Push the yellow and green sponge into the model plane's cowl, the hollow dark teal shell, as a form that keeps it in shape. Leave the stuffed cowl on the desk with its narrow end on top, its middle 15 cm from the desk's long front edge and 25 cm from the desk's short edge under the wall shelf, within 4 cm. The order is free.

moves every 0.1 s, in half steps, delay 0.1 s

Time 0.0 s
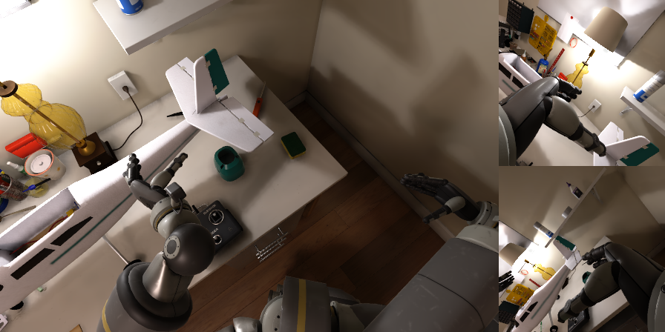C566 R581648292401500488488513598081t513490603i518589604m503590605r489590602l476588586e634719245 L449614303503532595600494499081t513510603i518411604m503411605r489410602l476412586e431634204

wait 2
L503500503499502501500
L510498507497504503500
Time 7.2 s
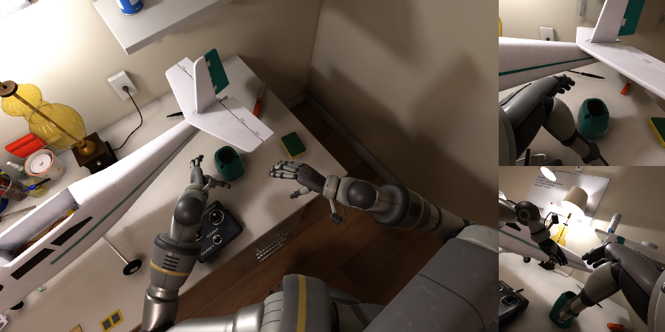C566 R512681313428568508442434548081t513490603i518589604m503590605r489590602l476588586e628694278 L462693329555571544568494427081t513529591i518392592m503392593r489391589l475396571e434684218

R496584541549484467500e506422540 L486536517503502500500
R506580545548484466500e502408541 L486536520504504499500
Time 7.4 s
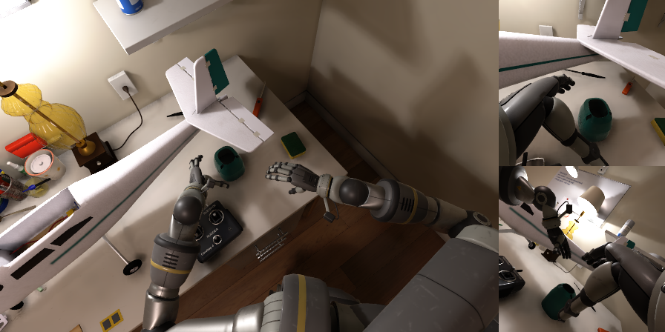C566 R510693318437575521430434528081t513490603i518589604m503590605r489590602l476588586e629687282 L460698331555571545567495426081t513529591i518392592m503392593r489391589l475396571e435685218

R519574549546482467500e496406538 L485534521504504499500
R529570554545480466500e489410531 L485532521506502500500
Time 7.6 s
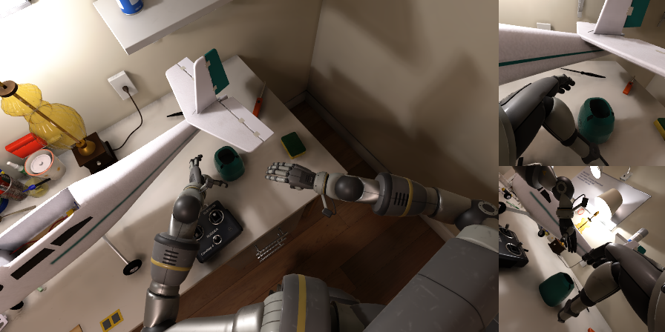C566 R512701323445578531421440512081t513490603i518589604m503590605r489590602l476588586e629677287 L458702334556569545566496425081t513529591i518392592m503392593r489391589l475396571e435685219

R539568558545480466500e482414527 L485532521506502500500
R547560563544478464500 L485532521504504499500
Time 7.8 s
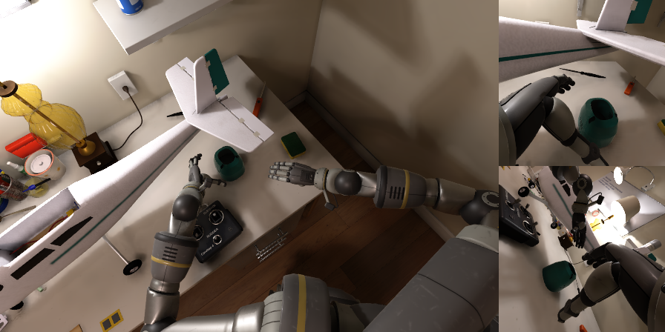C566 R515709330452578540414450496081t513490603i518589604m503590605r489590602l476588586e628668290 L457705336557568546565497424081t513529591i518392592m503392593r489391589l475396571e435686220

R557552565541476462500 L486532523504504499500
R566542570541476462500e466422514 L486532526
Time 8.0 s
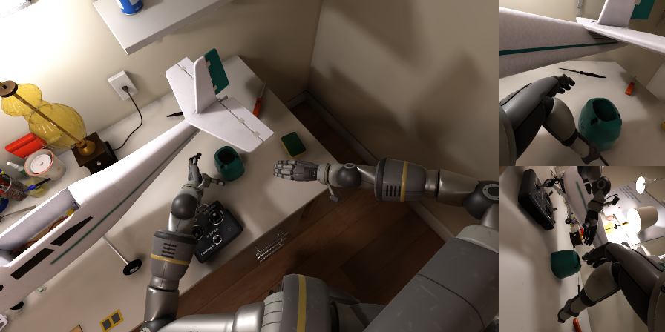C566 R521715337459577549409463481081t513490603i518589604m503590605r489590602l476588586e626659293 L455709338558567546564498423081t513529591i518392592m503392593r489391589l475396571e435686221

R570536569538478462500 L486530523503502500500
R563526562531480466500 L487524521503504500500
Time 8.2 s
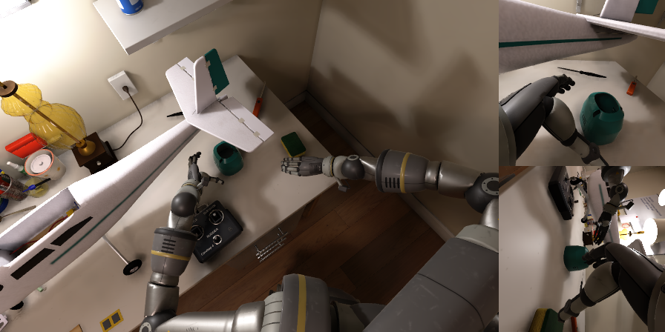C566 R529719345465574557407480469081t513490603i518589604m503590605r489590602l476588586e623651294 L453712341558567546563499423081t513529591i518392592m503392593r489391589l475396571e435685223

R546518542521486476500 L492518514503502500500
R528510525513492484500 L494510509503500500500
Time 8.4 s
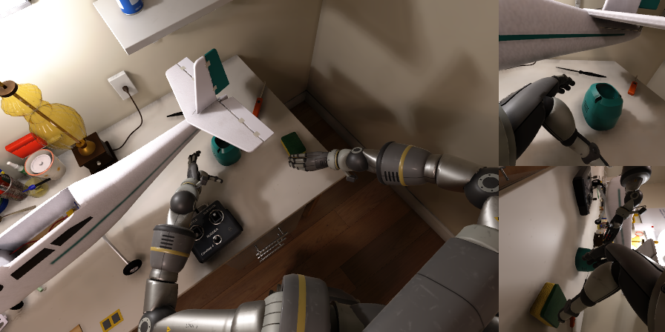C566 R535722351469572562408495461081t513490603i518589604m503590605r489590602l476588586e619645295 L452715343559566546562499422081t513529591i518392592m503392593r489391589l475396571e434685225

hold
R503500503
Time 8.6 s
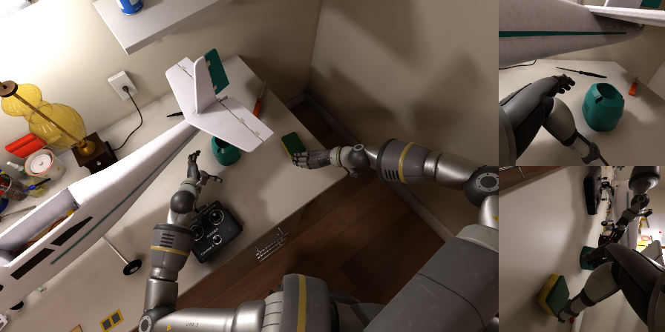C566 R537722353471571564409499459081t513490603i518589604m503590605r489590602l476588586e618644295 L452715344559566547562500422081t513529591i518392592m503392593r489391589l475396571e434685226

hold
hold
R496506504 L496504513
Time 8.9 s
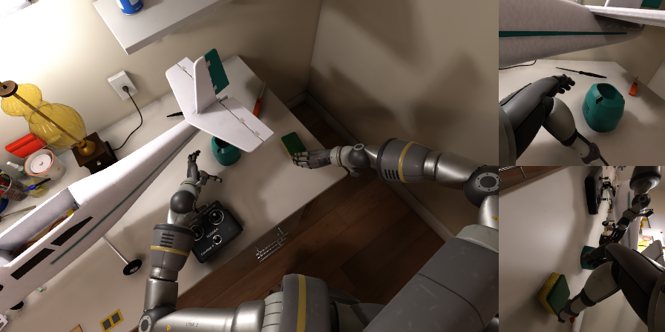C566 R538722353471571564409500459081t513490603i518589604m503590605r489590602l476588586e617643295 L452715344559566547562500422081t513529591i518392592m503392593r489391589l475396571e434685226

R492514511 L492510528500502500500
R489528523500498500500 L486518551
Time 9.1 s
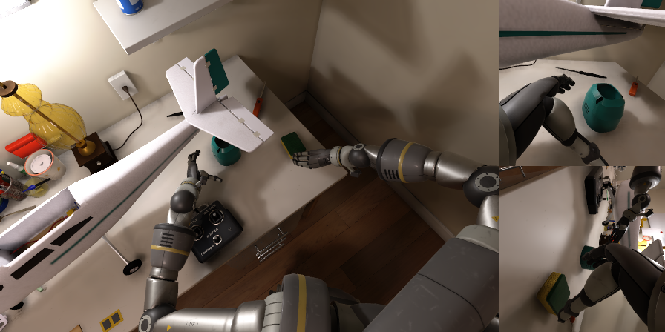C566 R537723354471571564409500459081t513490603i518589604m503590605r489590602l476588586e617644295 L452716345559566547562500422081t513529591i518392592m503392593r489391589l475396571e434685227

R486538531 L483522565
R483542537e459556502 L492524571e506494574
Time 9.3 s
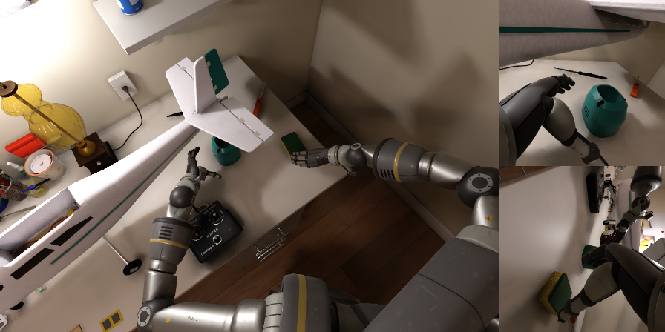C566 R536725356471571564409500458081t513490603i518589604m503590605r489590602l476588586e614646295 L450718349559566546561500421081t513529591i518392592m503392593r489391589l475396571e433682232

R480540537501498501500e458566497 L506524568500500500500e517516568
R482538535e458564495 L524522558e527534558
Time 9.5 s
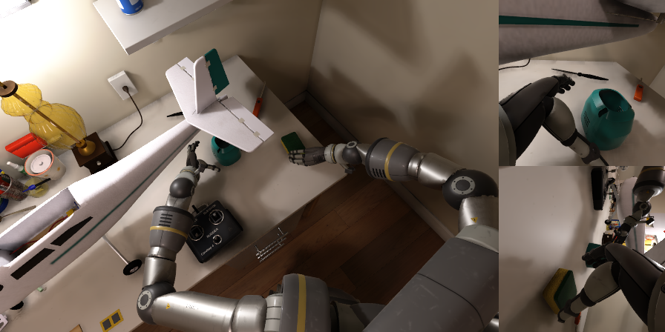C566 R535729359471571564409500458081t513490603i518589604m503590605r489590602l476588586e609652296 L449719355559566546561500421081t513529591i518392592m503392593r489391589l475396571e433681240

R485536533500500500500e455560492 L534522548e531542545
R489530526 L537518537
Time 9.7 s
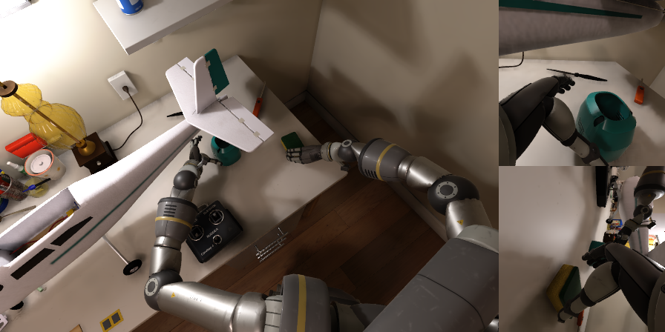C566 R532734364469570564410500457081t513490603i518589604m503590605r489590602l476588586e605659295 L451722364560566546561500421081t513529591i518392592m503392593r489391589l475396571e436684247

R492522520 L531510528
R493514513 L523506517
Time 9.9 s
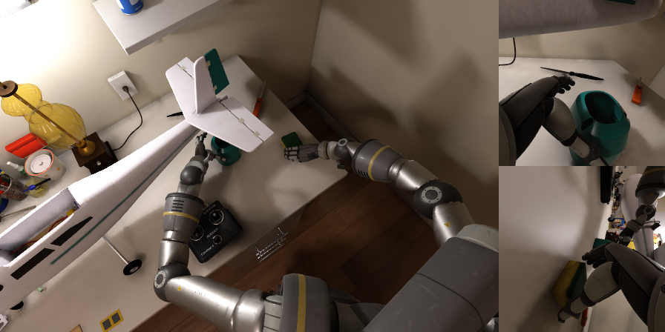C566 R531737367470571564410500457081t513490603i518589604m503590605r489590602l476588586e600665294 L455725368560566546561500421081t513529591i518392592m503392593r489391589l475396571e439689251

R496510507 L513506510
R499504504 L506504506
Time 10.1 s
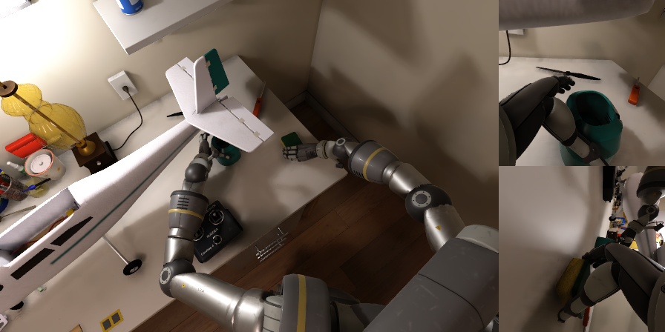C566 R530739368470571564410500457081t513490603i518589604m503590605r489590602l476588586e596668293 L458725370560566546561500421081t513529591i518392592m503392593r489391589l475396571e441691253

hold
hold
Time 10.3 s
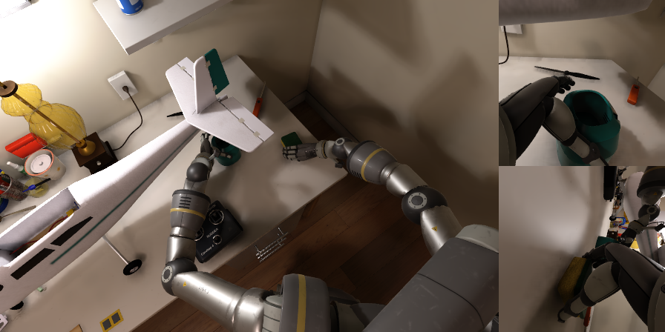C566 R530740369470571564410500457081t513490603i518589604m503590605r489590602l476588586e595669293 L459726371559566546561500421081t513529591i518392592m503392593r489391589l475396571e442692253

hold
Rt500503501i500497501m500497500r500497500l500498501 Lt500497503i500504503m500503503r500503503l501503504
Rt500507501i500493501m500493500r500493500l500495503 Lt500494505i500507505m500506505r500506505l502506507
